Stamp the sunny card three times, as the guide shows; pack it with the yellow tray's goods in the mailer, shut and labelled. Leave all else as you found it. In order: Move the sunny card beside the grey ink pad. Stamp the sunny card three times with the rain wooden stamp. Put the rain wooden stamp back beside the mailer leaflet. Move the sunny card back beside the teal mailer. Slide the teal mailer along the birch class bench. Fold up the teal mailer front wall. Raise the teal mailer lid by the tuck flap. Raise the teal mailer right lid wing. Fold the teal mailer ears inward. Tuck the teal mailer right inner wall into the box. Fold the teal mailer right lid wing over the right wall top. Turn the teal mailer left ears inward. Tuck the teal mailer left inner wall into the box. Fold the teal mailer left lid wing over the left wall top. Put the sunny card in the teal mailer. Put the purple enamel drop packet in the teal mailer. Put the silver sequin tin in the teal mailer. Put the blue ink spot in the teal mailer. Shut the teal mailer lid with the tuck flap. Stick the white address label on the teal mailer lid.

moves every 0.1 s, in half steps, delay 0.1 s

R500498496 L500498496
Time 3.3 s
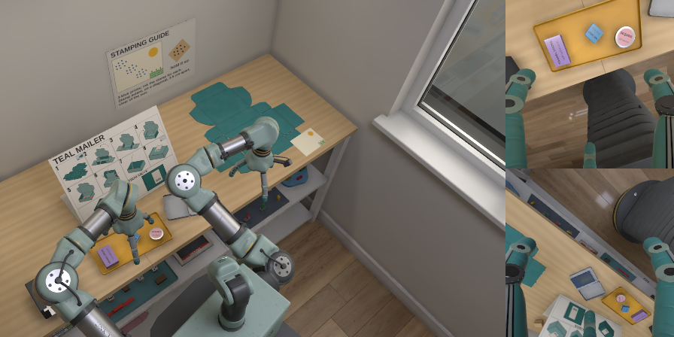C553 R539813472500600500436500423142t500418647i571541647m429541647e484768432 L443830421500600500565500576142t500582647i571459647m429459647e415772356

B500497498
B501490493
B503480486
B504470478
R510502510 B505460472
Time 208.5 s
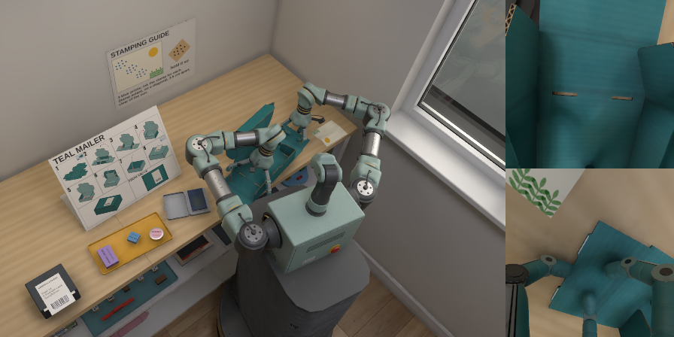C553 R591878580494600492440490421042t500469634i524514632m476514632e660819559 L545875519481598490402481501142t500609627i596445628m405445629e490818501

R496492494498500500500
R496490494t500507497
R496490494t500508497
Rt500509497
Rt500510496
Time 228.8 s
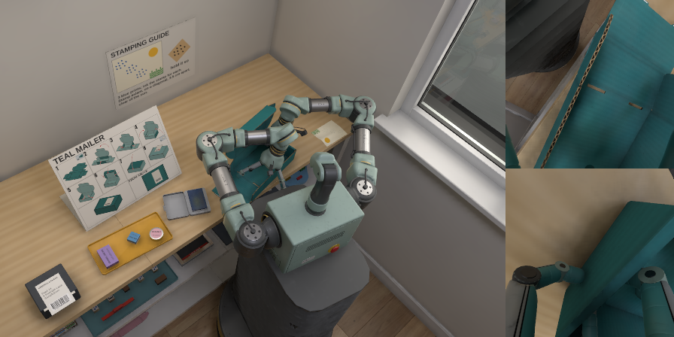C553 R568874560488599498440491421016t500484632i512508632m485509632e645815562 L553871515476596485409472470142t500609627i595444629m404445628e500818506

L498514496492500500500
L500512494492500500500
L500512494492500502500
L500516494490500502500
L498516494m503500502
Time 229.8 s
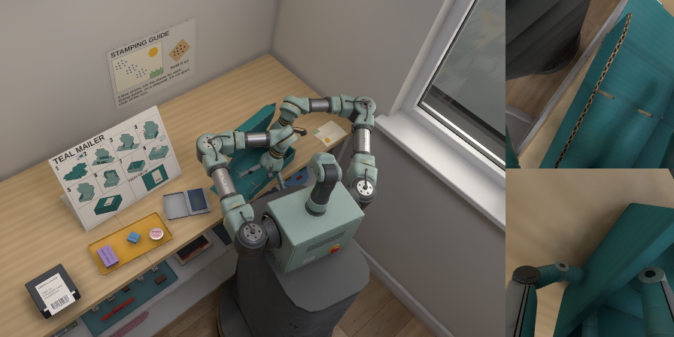C553 R568874560488599498440491421016t500484632i512508632m485509632e645815562 L553875515476596484409472471142t500609627i595444629m402445627e500821506

R498498498t500498500i503500501m498501500
R496496496t500493500i508503501m494503500 Lm507498504
Rt500489501i511505500m491505500 Lm508498504
R498490498i510505500
R502454500t500494500
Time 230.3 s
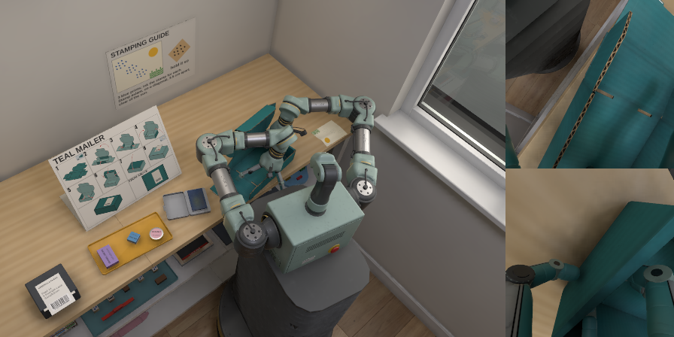C553 R567873560488599498440491421032t500476633i520511632m479512632e645815562 L553875515476596484409472470142t500609627i595444629m403445627e500821506

R506410504
R512382512502490500500 Lm508499504
R519386523502476498500
R523418541504456498500 Lm508499504
R526452555504444498500
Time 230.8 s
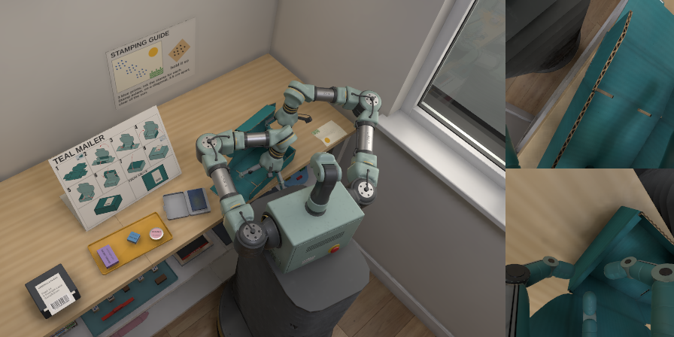C553 R571853564489599498450493414040t500472633i524514632m476514632e647802559 L553875515476596485409472470142t500609627i595444629m404445628e500821506

R528478561504436498500 Lm508499504
R530488565504432498500
R530490563504430498500
R528488563504430498500 Lm508499504
R528486563502430498500
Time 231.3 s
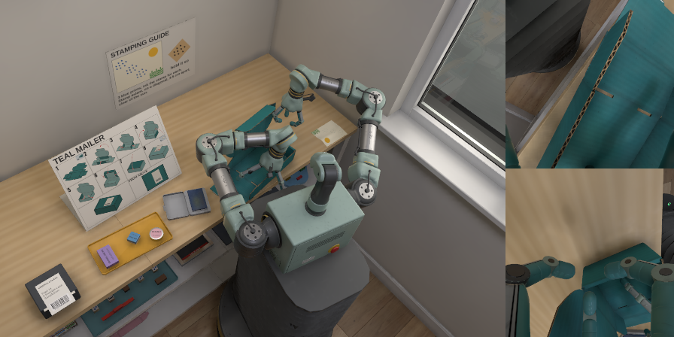C553 R576850576491599496492495400040t500472633i524514632m476514632e649800558 L553875515476596485409473470142t500609627i595444629m404445628e499821506

R528486565502430498500
R528488565502432498500
R528488563502432500500
R528488563502432500500
R528488561502432500500
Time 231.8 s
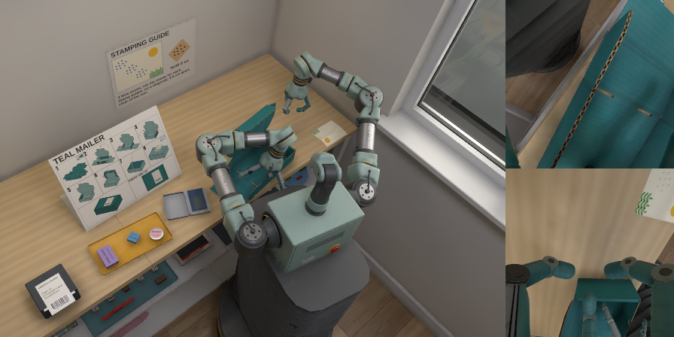C553 R583848591495600492542495409040t500472633i524514632m476514632e645796557 L553875515476596485409473470142t500609627i595444629m404445628e499821506

R520490543502450500500
hold
R502496504
hold
hold
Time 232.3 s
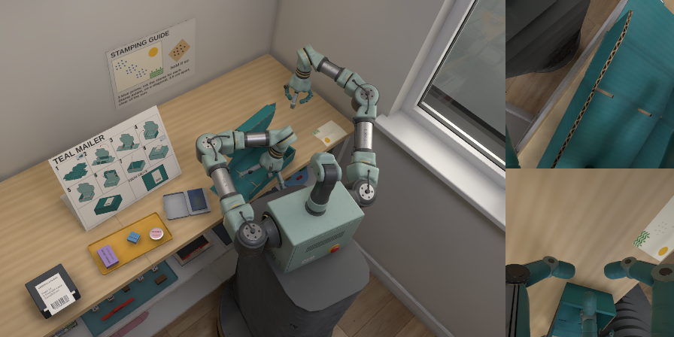C553 R586847598497600492565496424040t500472633i524514632m476514632e642795557 L553875515476596485409473470142t500609627i595444629m404445628e499821506

hold
Rt500495505i504503505m495503505
Rt500483511i518511513m481511513
Rt500464515i535520515m465521515
Rt500455509i541523509m459524509
Rt500467503
Rt500479498i516509498m484509498
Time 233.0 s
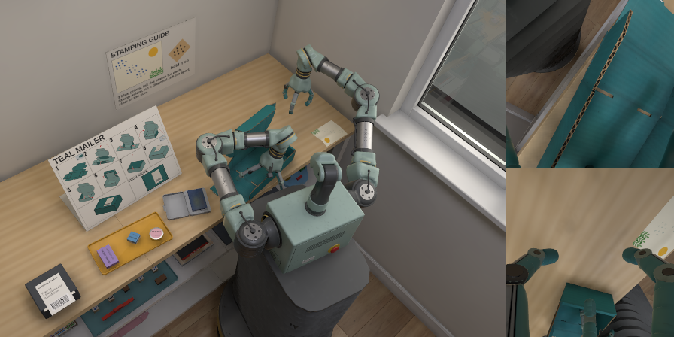C553 R586847598497600492565496424110t500439648i555532649m445532648e642795557 L553875515476596485409473470142t500609627i595444629m404445628e499821506

hold
Lm508500505
R494500500
R465512517500502500500
R427528535500506500500
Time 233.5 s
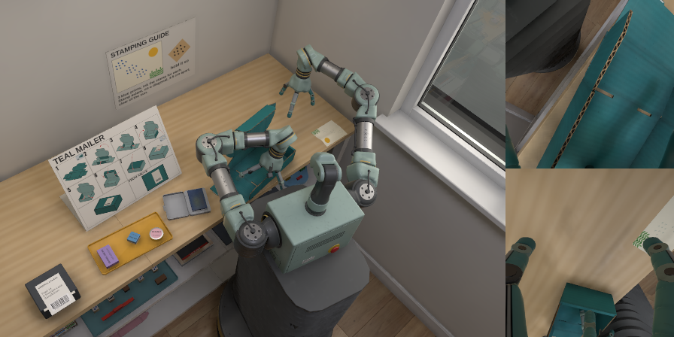C553 R586847598497600492565496424142t500418646i571540647m429541647e642795557 L553875515476596485409473470142t500609627i595444629m404445628e499821506

R401538532500508500500
R396536512500508500500
R411522481
R430510458
R466502457
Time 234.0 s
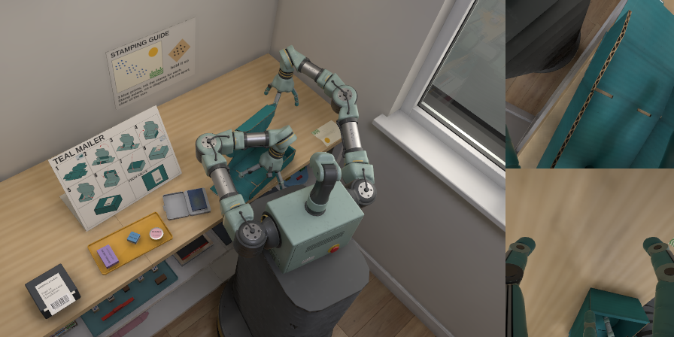C553 R568853602497600491561495421142t500418646i571540647m429541647e622800559 L553875515476596485409473470142t500609627i595444629m404444628e499821506

R501500470
R531498481500512500500
R545498476500522500500
R547498470500530500500 Lm509501506
R541498469500530500500
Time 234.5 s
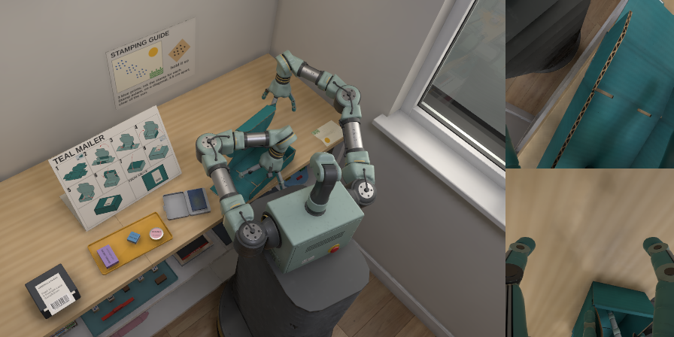C553 R569854595496600493555496416142t500418646i571540647m429540647e631799559 L553875515476596484409473470142t500609627i595444629m404444628e500821506

R535500469500528500500
R531500467500528500500m502504500
R532500455500532500500
R530500441500538500500
R522498433498536500500m502506500 L498512492m510501506
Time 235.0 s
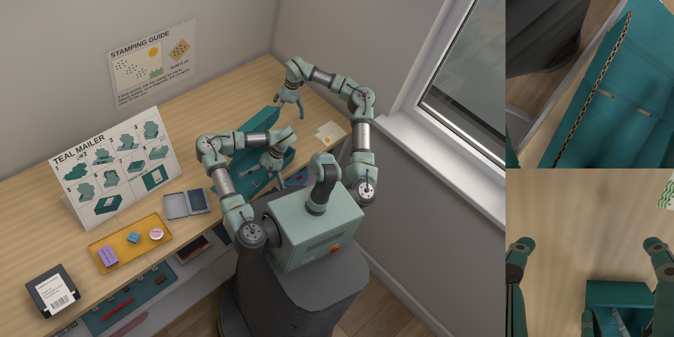C553 R575854589494600494535496407142t500418646i571540647m427536647e641800559 L553875515476596484409473470142t500609627i595444629m404444628e500821506

R508500432498528498500
R492498438498522498500m500509499
R480500445500518498500m499510498
R468498457500518500500m497511497
R461498467500518500500m495510496
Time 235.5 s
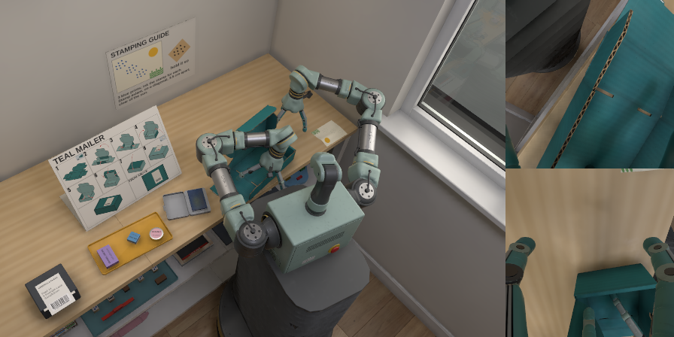C553 R577854576493600495512496401142t500418646i571540647m433538649e649800558 L553875515476596485409473470142t500609627i595444629m405445629e499821506

R453498484498514500500m493508495
R450498498m491507495
R458498508m492506495
R470498509m492503496
R484498507
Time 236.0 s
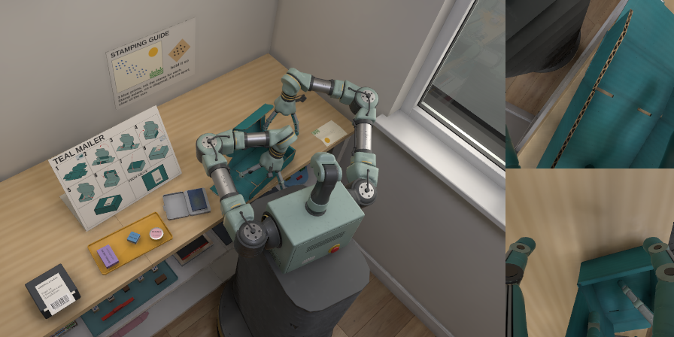C553 R569854573492600495503496400142t500418646i571540647m432548646e641800559 L553875515476596485409473470142t500609627i595444629m405445629e499821506

Rm494498498
R494498500m494497499
Rm495495500 Lm508500506
Rm495495500 Lm508500505
Rm495494500
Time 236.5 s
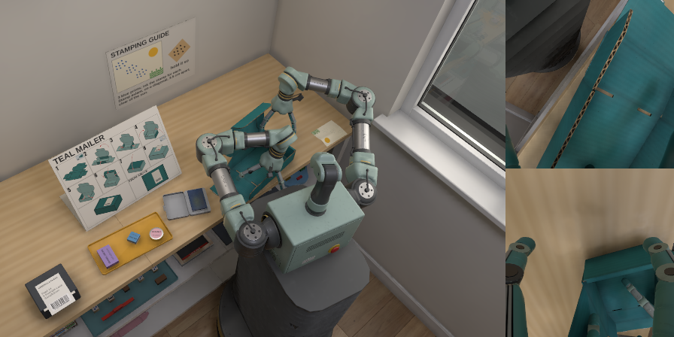C553 R567854574493600495504496400142t500418646i571540647m430548645e639800559 L553875515476596485409473470142t500609627i595444629m404445628e499821506

Rm495494500
Rm495493500
R500498500m495492500 Lm510501507
R502498498m495492500
R512498494m495491500
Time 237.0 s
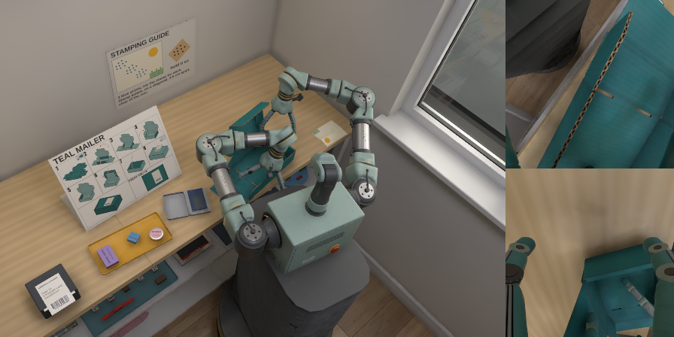C553 R567854574492600495504495400142t500418646i571540647m429545646e639800559 L553875515476596484409472470142t500609627i595444629m404444628e499821506

R526498489m496491500
R540498491502498500500m497492500
R550498498500492500500m499494500 Lm511502507
R546498512500486500500m500495501
R539498525500482498500
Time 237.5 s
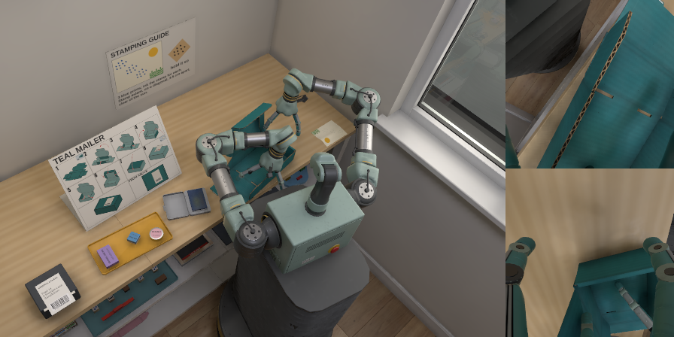C553 R572854573492600496506496400142t500418646i571540647m425537646e645801559 L553875515476596484409472470142t500609627i595444629m404444628e500821506

R525498535500482498500m500498500
R515498537500482498500m501500500
R509498528500488500500m503506500
R503498514m503507500
Lm510501506
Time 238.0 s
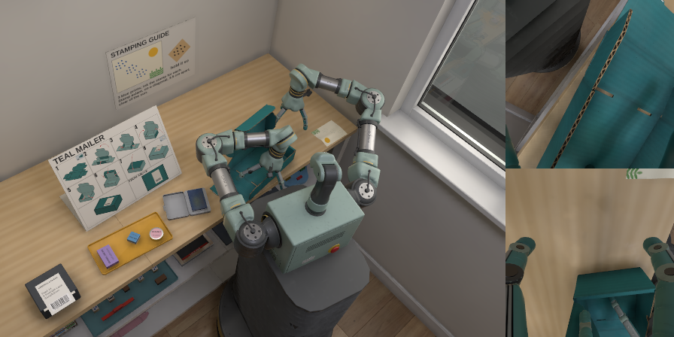C553 R578854580493600494519495402142t500418646i571540647m426535647e648800558 L553875515476596485409473470142t500609627i595444629m405445629e499821506

Rm501503500
R500498498
hold
R508496500
R540492505
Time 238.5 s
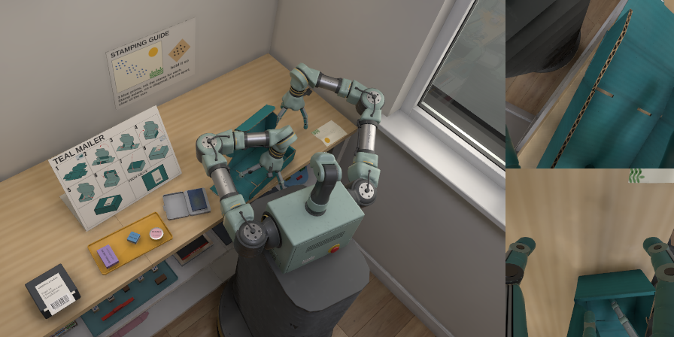C553 R579854580493600494520496402142t500418646i571540647m429541647e648800558 L553875515476596485409473470142t500609627i595444629m405445629e499821506

R574486503504504498500 L500512492m509500506
R593480477514514492500 L508512500
R588478443524524487500 L518512507
R577478417531530483500 L527514517
R571480409535534483500 L527512519
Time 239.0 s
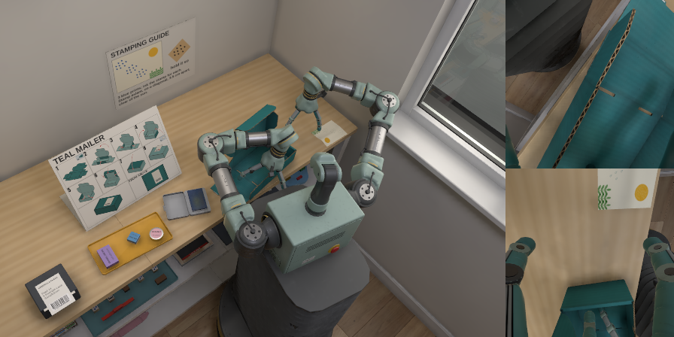C553 R594851576498600504511504401142t500418646i571540647m429541647e661799554 L555874516476596484409472469142t500609627i595444629m404446629e501821507

R569480407537534485500 L516506511490502502500e528506511
R563482414536532487500 L506498504496502500500m510499506
R542486440524522491500 L500494500500502500500
R521492471 L502478496502502500500
L508442488502502500500m504498502
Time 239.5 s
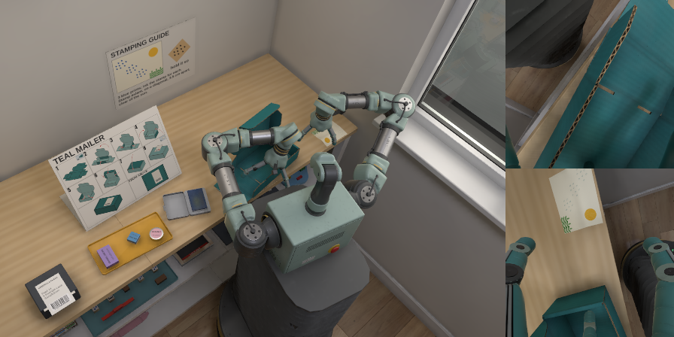C553 R608848560510596528490529405142t500418646i571540647m429541647e672793547 L558874519476596486409473469142t500609627i595444629m410445632e504821508

L513404476m499499500
L511382460m493500496
L500386442m493501496
L473416421m495501497
L445446406m497500498e441468466
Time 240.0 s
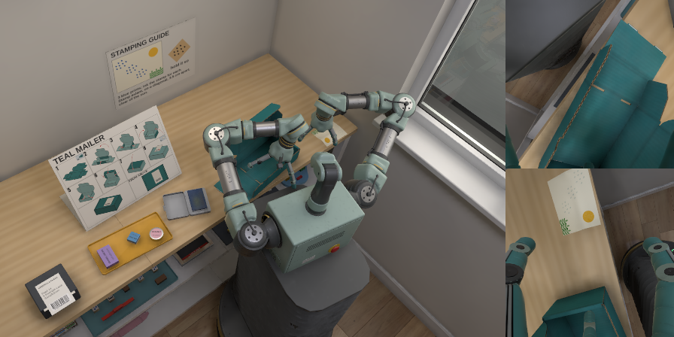C553 R609847560511596527490528405142t500418646i571540647m429541647e672793547 L559852510476596487409474469142t500609627i595444629m406445630e504806505

L422470399
L408480403
L397486416
L385490432
R500498496 L376492450e378478396
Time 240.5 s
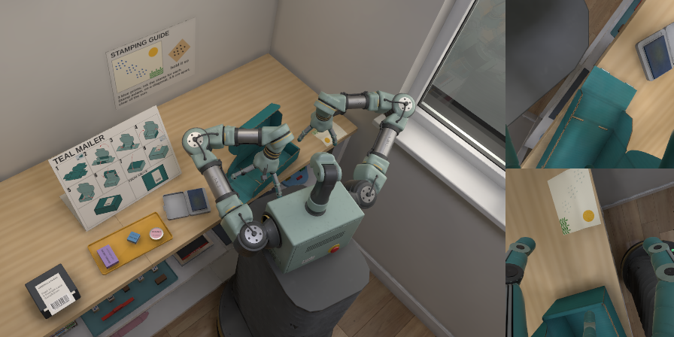C553 R608848560511596527490528405142t500418646i571540647m429541647e672793547 L539848491477596488408474469142t500609627i595444629m404444629e484804494

L371494465e379470376
L369494473
L379496476
L417496483
hold
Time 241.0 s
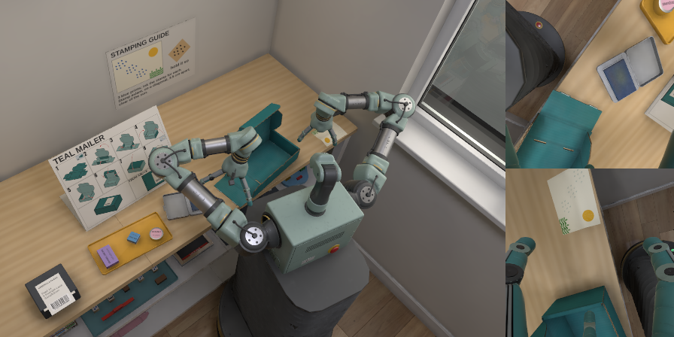C553 R608848560511596527490528405142t500418646i571540647m429541647e672793547 L514847485477596487408474469142t500609627i595444629m404444629e465800471

L492498496
hold
hold
hold
hold
